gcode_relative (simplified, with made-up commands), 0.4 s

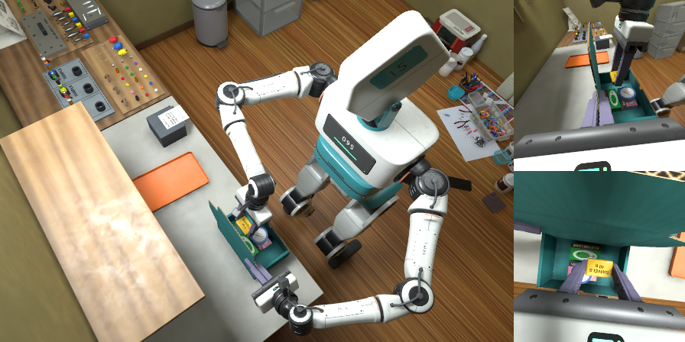R 489 -46 896, 20 -1 -98, -2 -100 0, 59. L 557 73 944, -2 -86 -50, -100 2 0, 2. Base. Camera 752 282 2120, -31 -34 -89, -80 60 4

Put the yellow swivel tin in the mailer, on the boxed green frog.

T1 G91 G1 X24.1 Y38.9 Z-11.9 A0.0 B0.0 C0.0 S54.5
T2 G91 G1 X0.0 Y0.0 Z0.0 A0.0 B0.0 C0.0 S0.0
